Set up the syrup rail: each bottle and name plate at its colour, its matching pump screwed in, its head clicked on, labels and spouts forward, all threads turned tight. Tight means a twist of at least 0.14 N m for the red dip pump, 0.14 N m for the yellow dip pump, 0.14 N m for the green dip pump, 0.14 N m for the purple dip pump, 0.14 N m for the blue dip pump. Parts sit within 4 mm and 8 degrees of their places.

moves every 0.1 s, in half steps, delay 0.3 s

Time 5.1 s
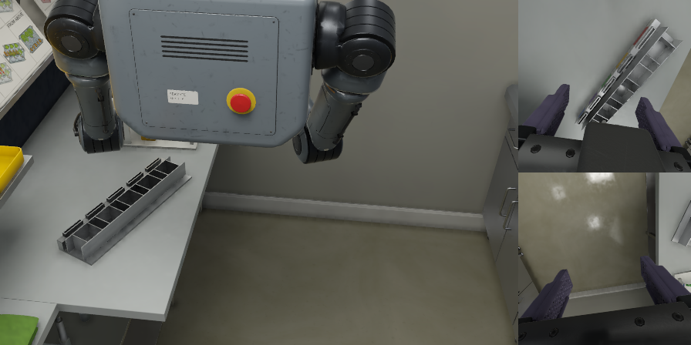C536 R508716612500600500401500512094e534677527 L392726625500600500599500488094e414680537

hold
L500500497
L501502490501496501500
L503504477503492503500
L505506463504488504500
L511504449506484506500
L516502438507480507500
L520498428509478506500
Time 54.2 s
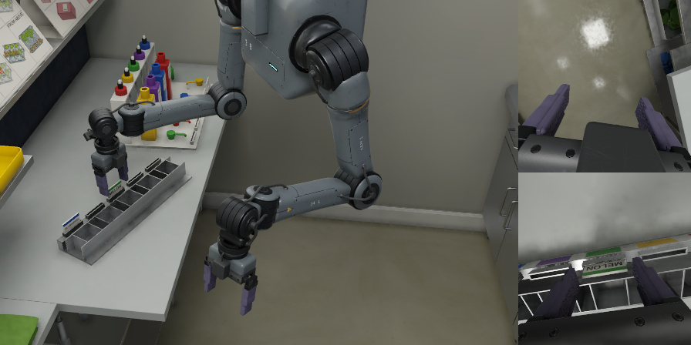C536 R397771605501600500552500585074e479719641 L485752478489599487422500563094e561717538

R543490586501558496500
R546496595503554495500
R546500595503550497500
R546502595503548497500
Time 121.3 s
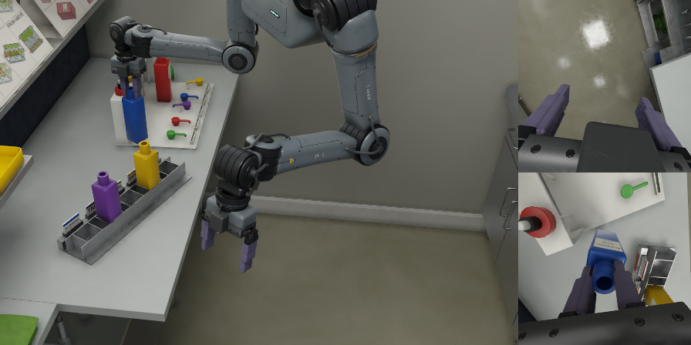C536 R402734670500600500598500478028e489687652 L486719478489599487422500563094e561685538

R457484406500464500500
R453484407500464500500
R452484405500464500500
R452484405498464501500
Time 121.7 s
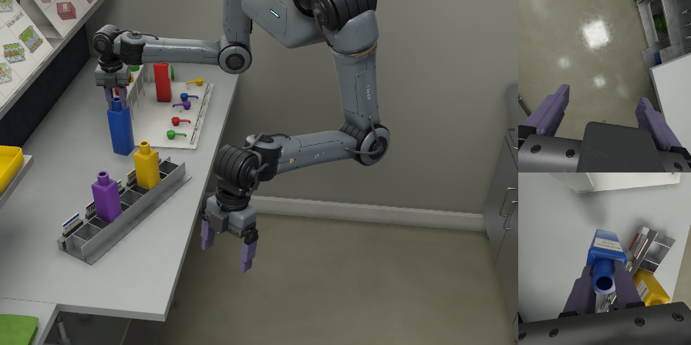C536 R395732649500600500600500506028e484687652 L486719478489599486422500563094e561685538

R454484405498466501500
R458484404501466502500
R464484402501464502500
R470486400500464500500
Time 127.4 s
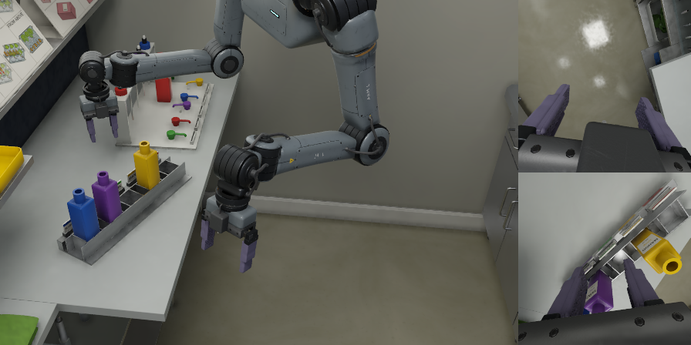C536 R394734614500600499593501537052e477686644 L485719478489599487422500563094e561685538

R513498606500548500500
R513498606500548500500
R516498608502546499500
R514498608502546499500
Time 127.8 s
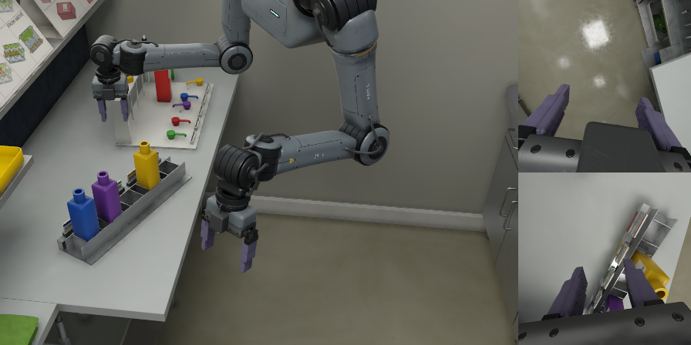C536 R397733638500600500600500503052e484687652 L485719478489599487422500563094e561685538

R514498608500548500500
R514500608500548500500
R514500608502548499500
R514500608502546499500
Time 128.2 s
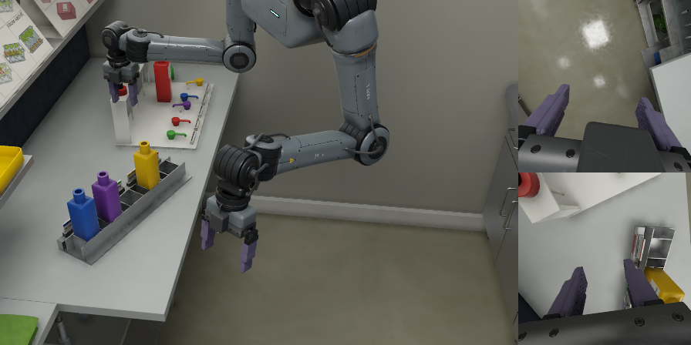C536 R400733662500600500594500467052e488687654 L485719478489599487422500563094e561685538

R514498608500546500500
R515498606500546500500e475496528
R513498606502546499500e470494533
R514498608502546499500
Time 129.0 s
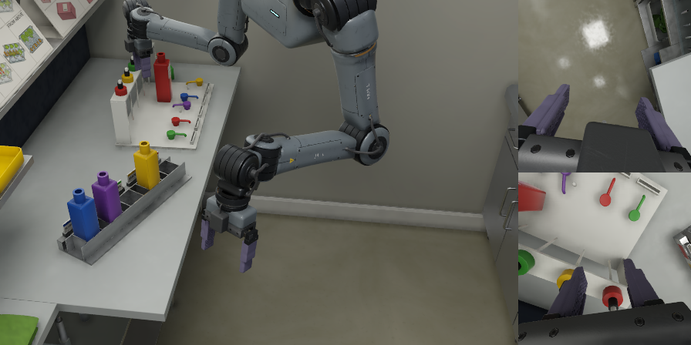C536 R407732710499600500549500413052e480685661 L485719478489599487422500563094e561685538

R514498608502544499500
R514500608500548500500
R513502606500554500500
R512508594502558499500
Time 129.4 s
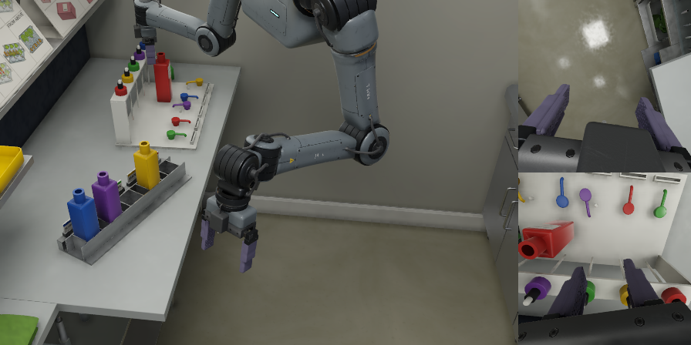C536 R410732734499600500516500401052e471682669 L485719478489599487422500563094e561685538

R510516578502560499500
R507518548502548499500e457464531
R504514520502532499500e473478514
R501508504501516498500e488492503
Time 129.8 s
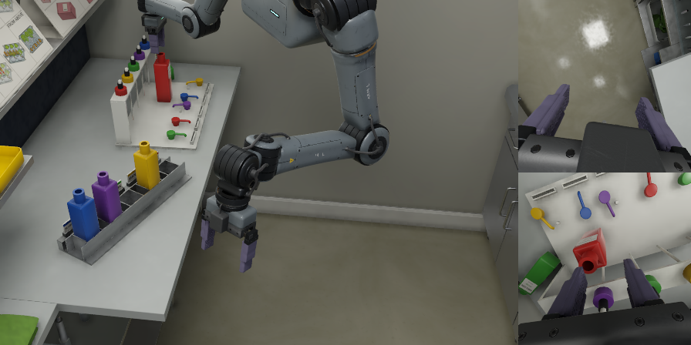C536 R413733756499600500475499403052e459674681 L485719478489599487422500563094e561685538

R500504500e498498501
R498500501500500500500
hold
R500504500
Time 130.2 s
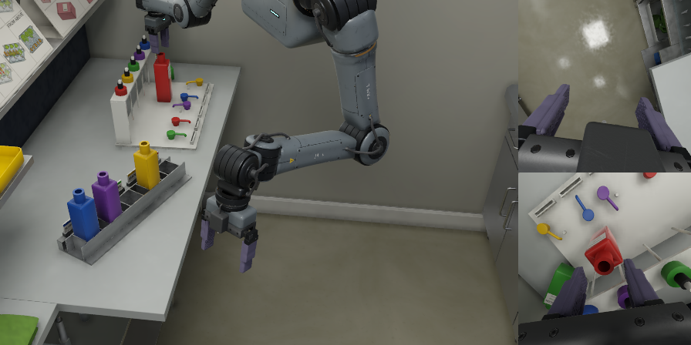C536 R414736760500600500455500411052e452668686 L485719478489599487422500563094e561685538

R501520502
R499536502
R498542501
R500538500
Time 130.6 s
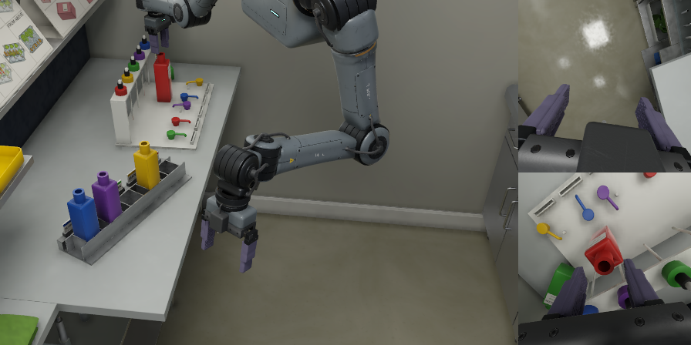C536 R414737760500600500455500411052e452668686 L485719478489599487422500563094e561685538

R500528500
R500518500
R500508500
hold
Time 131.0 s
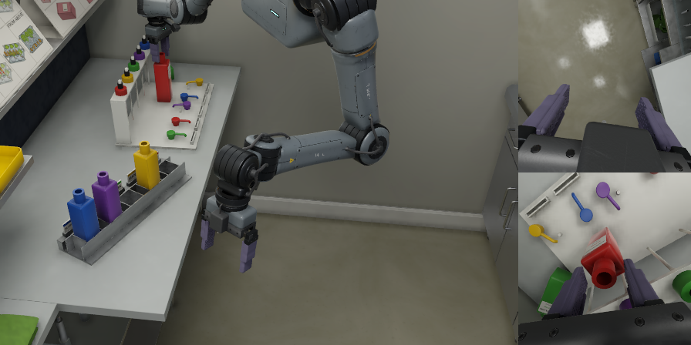C536 R413745760500600499455499411052e450667686 L485719478489599487422500563094e561685538

hold
R500500500500500500460
R500500500500500500460
R500500500500500500460
hold
R500500500500500500460
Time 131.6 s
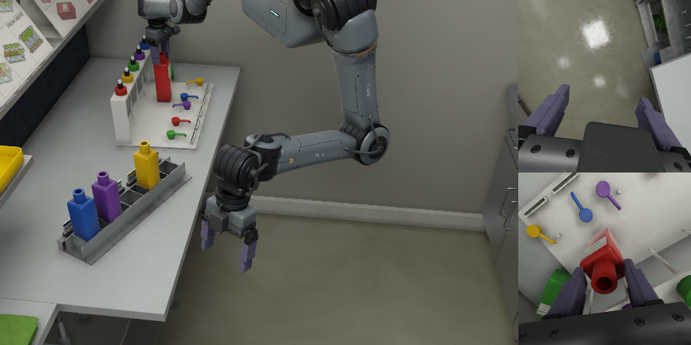C536 R413747760500600500455500411052e450666686 L485719478489599487422500563094e561685538

R500500500500500500465
hold
hold
hold
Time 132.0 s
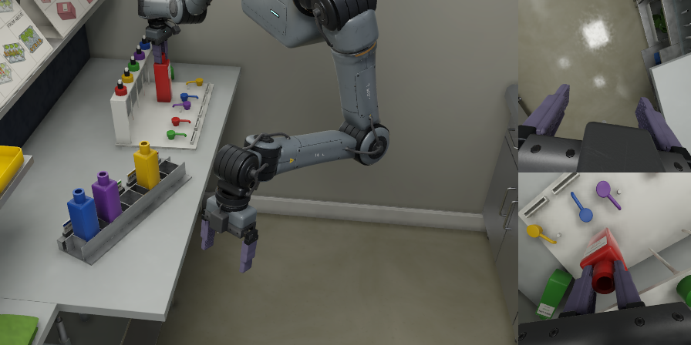C536 R413747760500600500455500411028e450666686 L485719478489599487422500563094e561685538

hold
R501486498500488500500
R503470489500472500500
R504460463502454499500
R508458433500442500500
R513468407500440500500
R515476400500442500500
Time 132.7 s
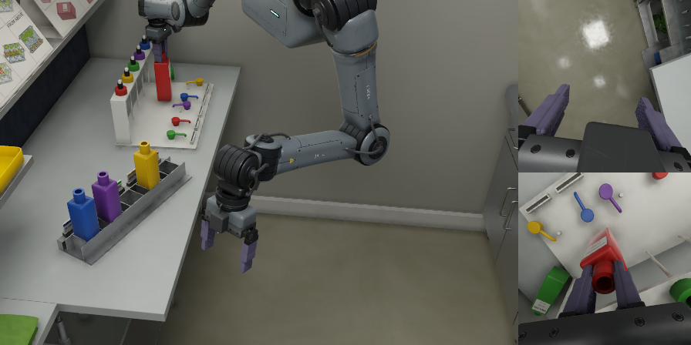C536 R414744759500600500465500406028e452669684 L486719478489599486422500563094e561685538

R514480394500444500500
R514482394500446500500
R516484394498446501500
R516484396498444501500e570516453
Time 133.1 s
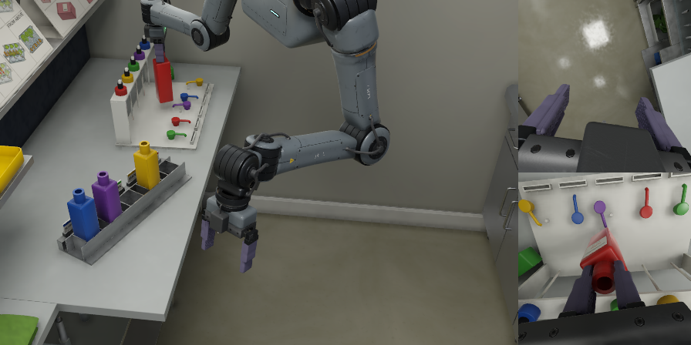C536 R417737741500600500508500400028e468681671 L486719478489599486422500563094e561685538

R516484396500442500500e572510459
R516484396500442500500e570504460
R516482396500442500500e566498463
R516482396500444500500e565494467
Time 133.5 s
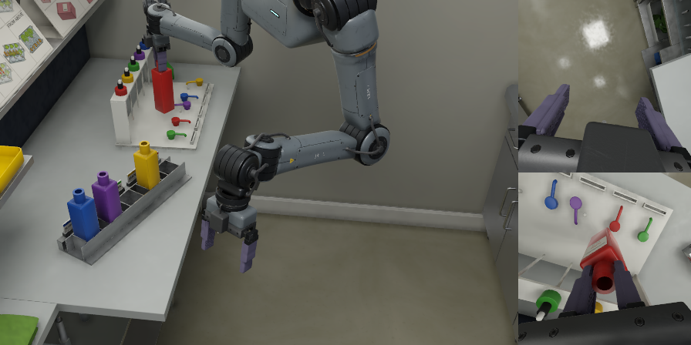C536 R420734717500600500548500412028e485686659 L486719478489599486422500563094e561685538

R516482396500444500500e563492474
R516484396500442500500e561490481
R516486396500444500500e557486488
R516486396500444500500e553484497
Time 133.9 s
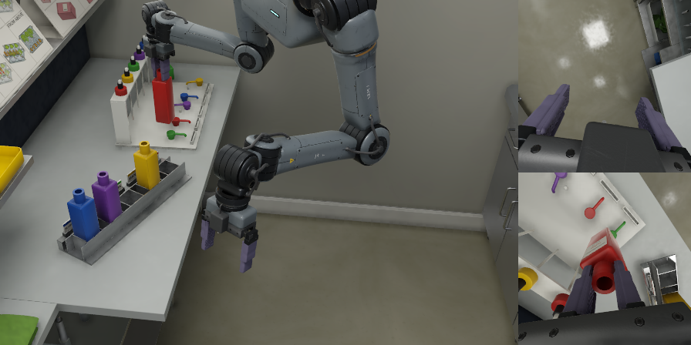C536 R424730694500600500581500442028e501686651 L485719478489599487422500563094e561685538

R514488394500444500500e545484506
R514492394500444500500e538486516
R512498395500444500500e527488523
R510504397500442500500e514492527
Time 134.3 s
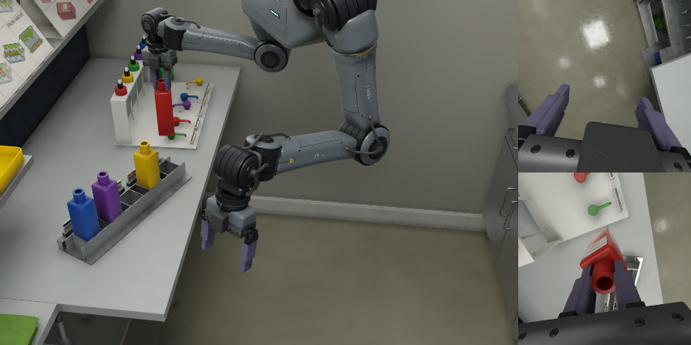C536 R428727670500600501598500481028e514683649 L486719478489599486422500563094e561685538

R507512407500438500500e503496524
R505520424500438500500e496500516
R503522453500450500500e497502505
R501518481500468500500e499500496
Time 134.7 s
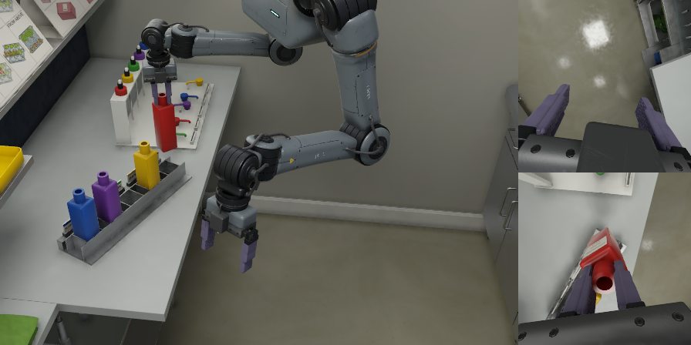C536 R431727647500600501597500524028e520680654 L486719478489599487422500563094e561685538

R499510496500484500500e499500496
R496502501e498500499
Re498500501
hold
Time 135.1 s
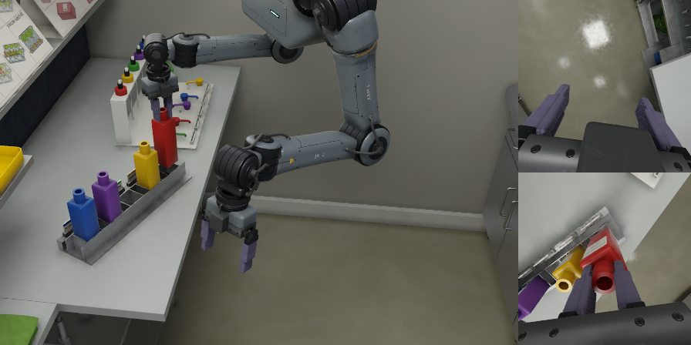C536 R432732635500600500582500558028e520680655 L486719478489599487422500563094e561685538

hold
hold
R499516498
R497536497498500499500
R497546497
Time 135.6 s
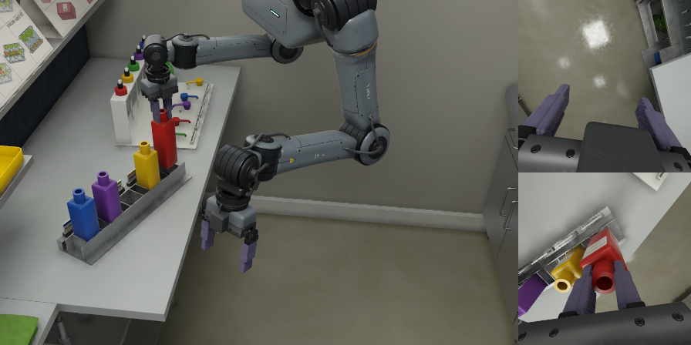C536 R432732635500600500580500560028e520680655 L486719478489599487422500563094e561685538

R499544498
R500538500
R500532500
R498522501
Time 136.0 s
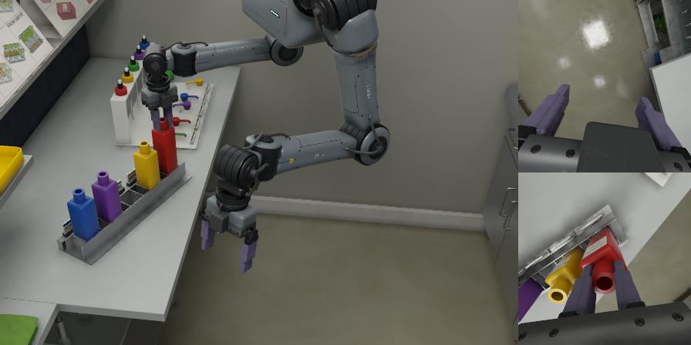C536 R431741635501600499580500560028e520680652 L486719478489598486422500563094e561685538

R498512501
R500504500
hold
hold
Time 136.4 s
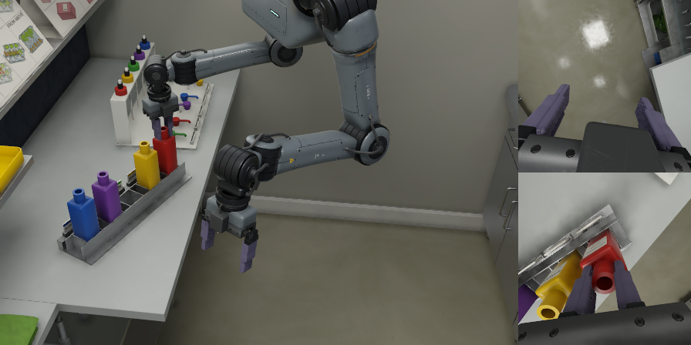C536 R431748635500600499580500560028e520681651 L486719478489599487422500563094e561685538

R501504502500500500520
hold
hold
hold
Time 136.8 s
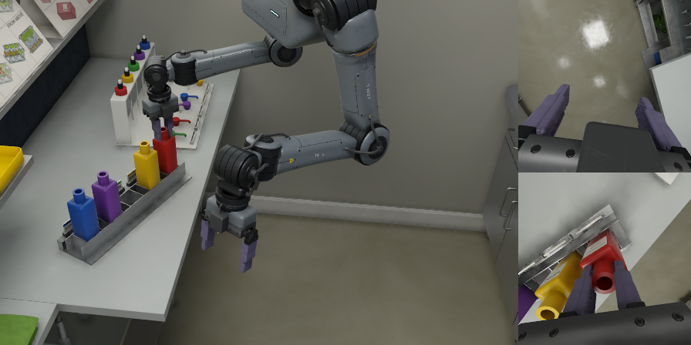C536 R431748635500600499580500560028e519681651 L485719478489599487422500563094e561685538

hold
hold
R500496500
R500480500
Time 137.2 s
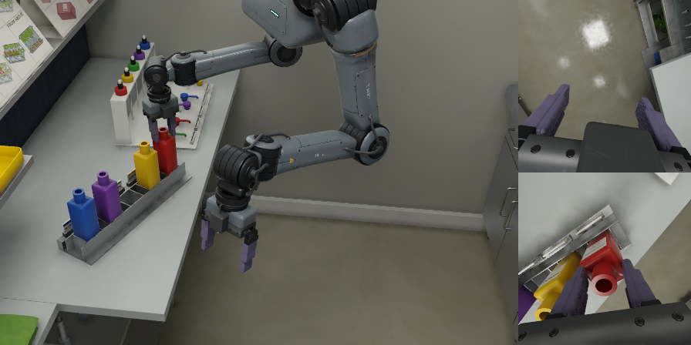C536 R431749635500600499580500560048e519681651 L485719478489599487422500563094e561685538

R500464500
R500456500
R500456500
R500466500
R500480500
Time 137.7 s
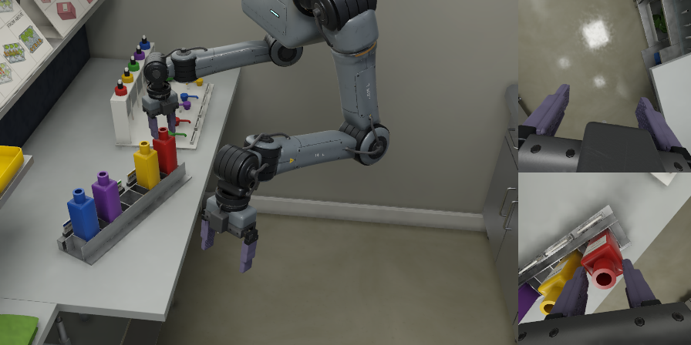C536 R431744635500600499580500560048e520680652 L485719478489599487422500563094e561685538

R500490500
hold
hold
hold
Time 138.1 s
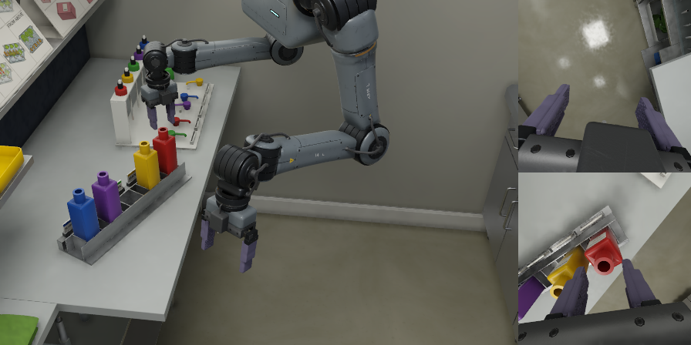C536 R432737635500600499580500560048e520680653 L485719478489599487422500563094e561685538

B499498499
B495493497
B490486494
R501500504 B484479491
B479472488
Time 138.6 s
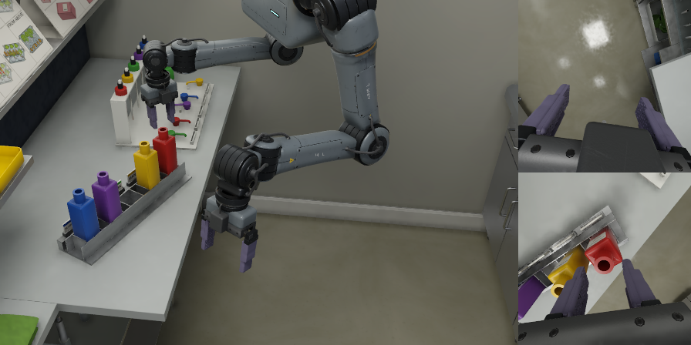C536 R431737635500600499580500560048e520680653 L485719478489598486422500563094e561685538

B475465485
B471459482
B467455480
B464452479
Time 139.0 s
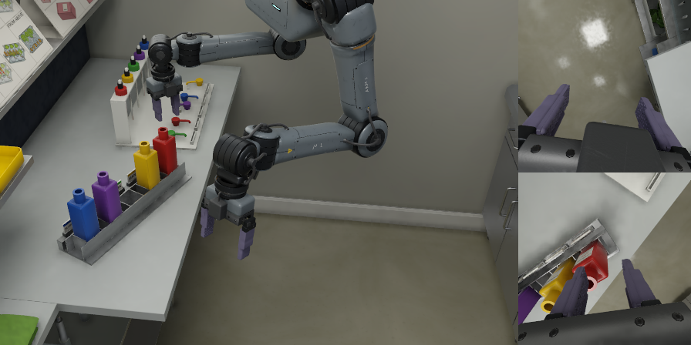C536 R435737648500600499582500557048e524680664 L484719489489599487424500565094e562685548

B462449478
B461446476
B460445476
B460445476
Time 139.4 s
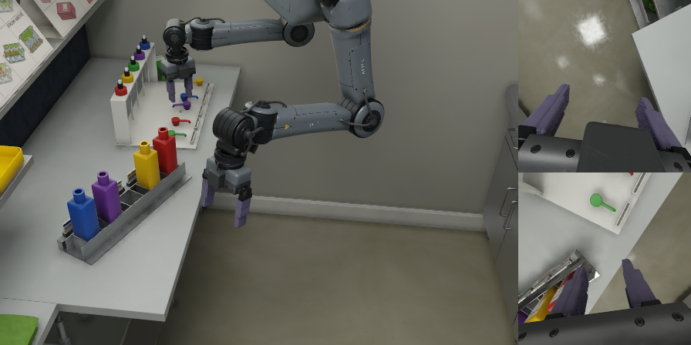C536 R442737677500600499585500553048e532680687 L482719516488599488428500569094e563685569

B460446476
B462448477
B464451479
B467455480
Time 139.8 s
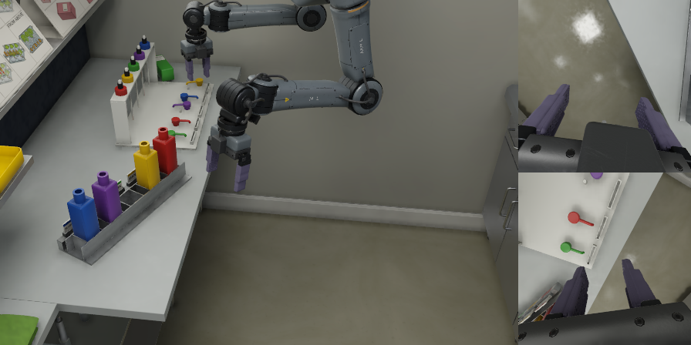C536 R454737712500600499589500546048e544680716 L482719549487599488433500574094e567685596

B470459482
B474464485
B479470487
B483477490
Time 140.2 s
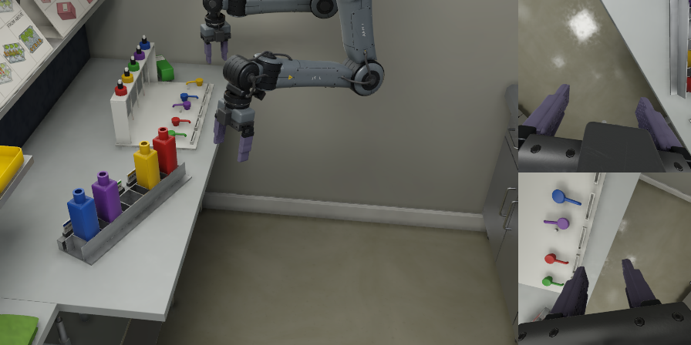C536 R467737744500600499592500540048e558680741 L484719578487599489438500579094e572685619

B488484493
B494491496
hold
hold
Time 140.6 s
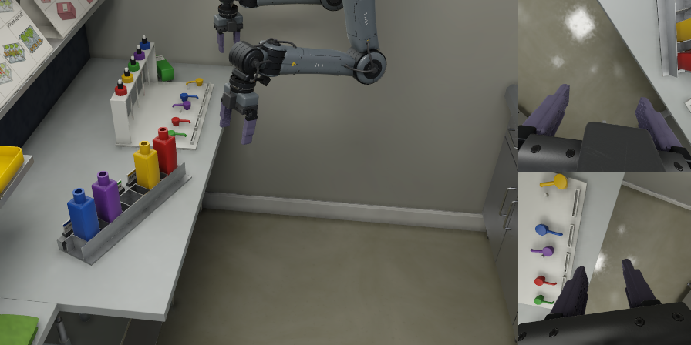C536 R476737763500600499593500536048e567680756 L487720597486599490441500581094e576685634

hold
hold
hold
hold
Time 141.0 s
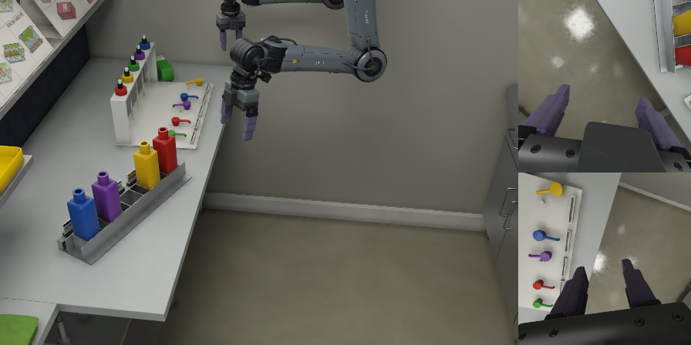C536 R478737765500600499593500536048e568680758 L487719599486598490442500581094e576685636

R474498516500500500526
R448494534
R426492548500498500500
R416492554
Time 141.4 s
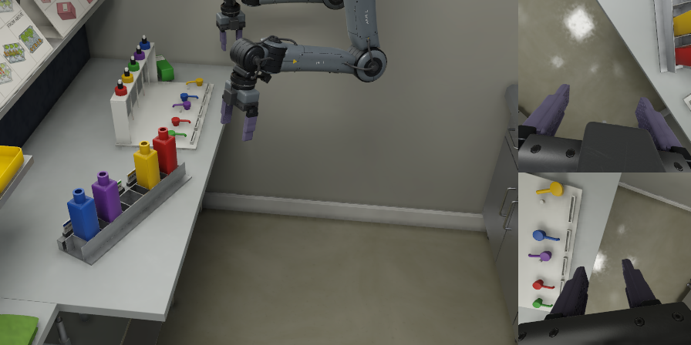C536 R478737765500600499593500536048e568680758 L487719599486599490442500581094e576685636

R412490559498498501500
R410488560
R412490559
R412490559501498502500
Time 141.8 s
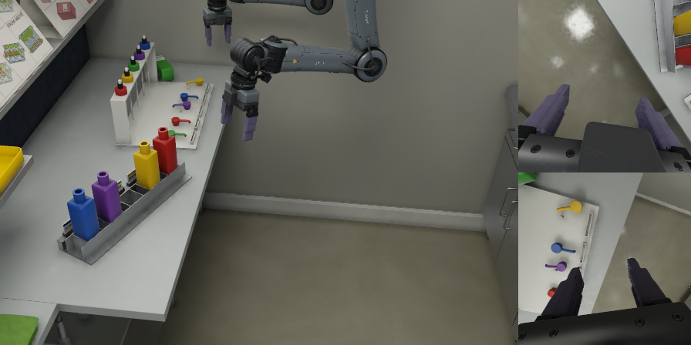C536 R463735775500600499593500536069e552685757 L487719599486599490442500581094e576685637

R411492557
R411492557501498502500
R411492557
R412492559500498500500
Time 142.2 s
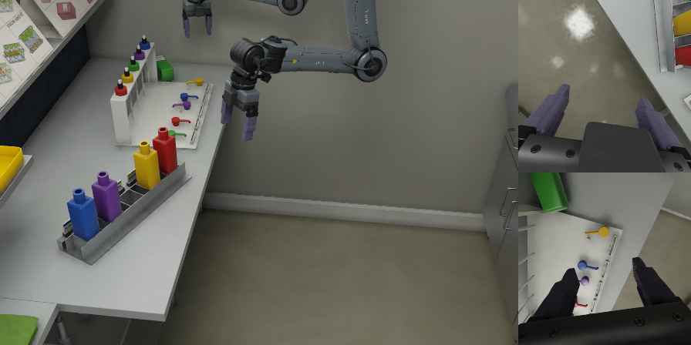C536 R443733788500600498593501538074e529687761 L487719599486598490442500581094e576685637

R410490560
R414490562499498503500
R425498558
R440506548
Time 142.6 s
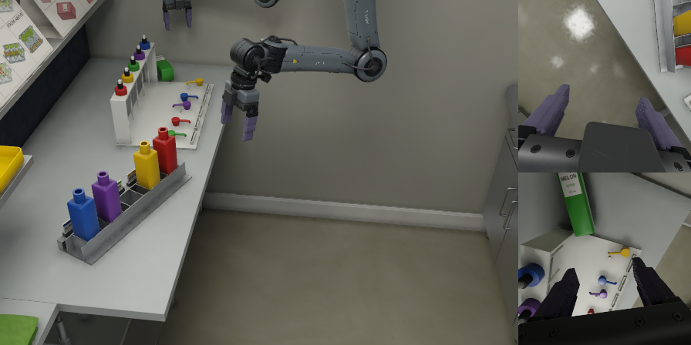C536 R424732801500600498592501539074e508682769 L487719599486598490442500581094e576685637

R462516530
R482520513
R497516502
hold
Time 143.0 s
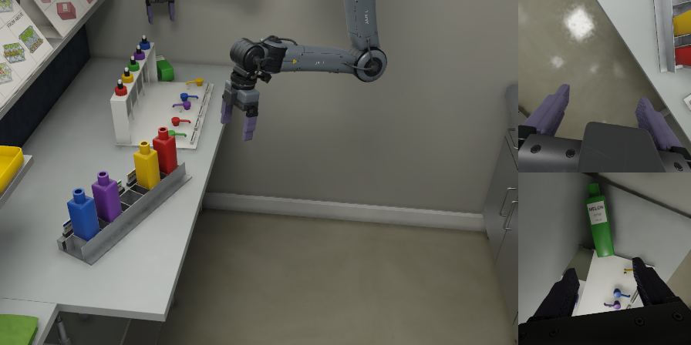C536 R407731813499600497592502540074e490672778 L487719599486598490442500581094e576685637

hold
hold
hold
hold
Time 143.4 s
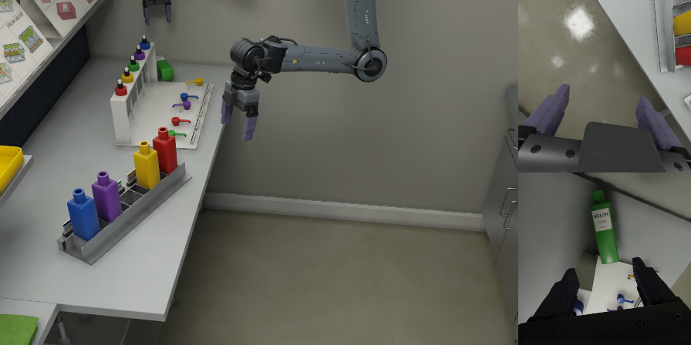C536 R405734815499600498592502540074e488670780 L487719599486599490442500581094e576685637

R500504500 L500504500
R500514500e498514497 L500514500e500514500
R500526500e498530497 L500526500e500528500
R502540499500498500500e500540500 L500538500e500538500
R500548500e498540501 L500548500e500540504
R500552500e498540501 L500552500e500540504
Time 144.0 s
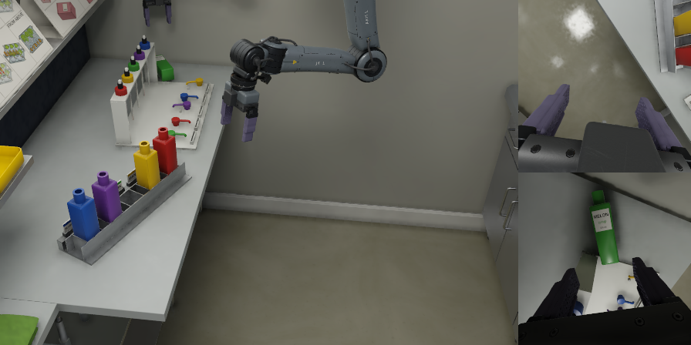C536 R405735815499600498592502540074e488671780 L487721599486598490442500581094e576686637

R500544500e498540501 L500546500e501540502
R500540500e500540500 L500540500e500540500
R500538500e500540500 L500538500e500540500
R500538500e500540500 L500538500e500540500
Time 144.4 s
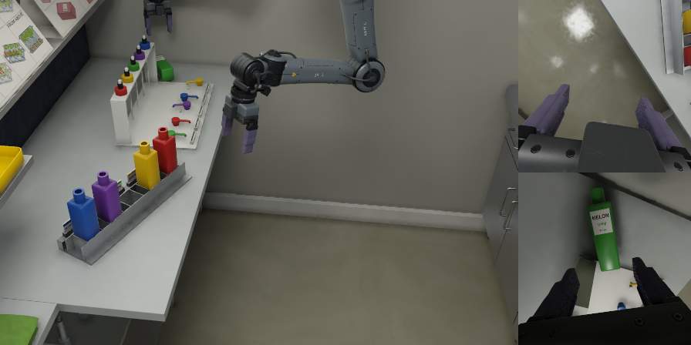C536 R405746815499600498591502541074e488680779 L487731599486599490442500581094e576694637

R500538500e500540500 L500536500e501540497
R500540500e500540500 L500538500e501540497
R500540500e500540500 L500540500e500540500
R500540500e500540500 L500540500e500540500
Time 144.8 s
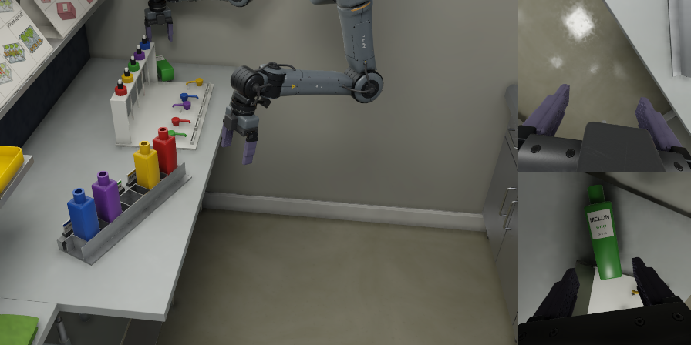C536 R405754815499600498591502541074e488689779 L487740599486599490442500581094e576703638

R500534500e500540500 L500536500e499540498
R500526500e502540499 L500526500e499540494
Re500526500 L500512500e500524496
hold
